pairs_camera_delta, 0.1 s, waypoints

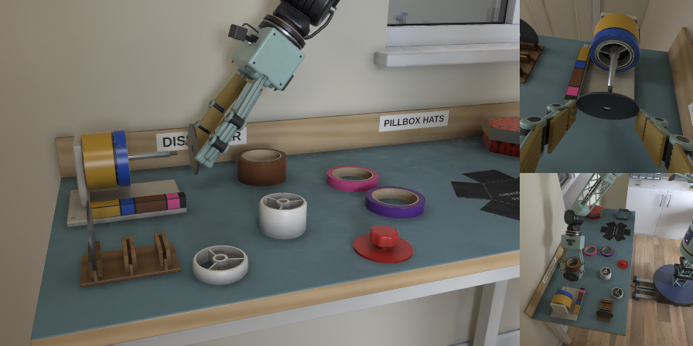R -106 -50 908, -59 81 7, -31 -30 90, 94. Camera 350, 0 -94 -34

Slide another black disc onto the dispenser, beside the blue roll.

position x=-7 y=+3 z=-1 rotation rx=+1.1 ry=+0.4 rz=+0.5 grip=-9
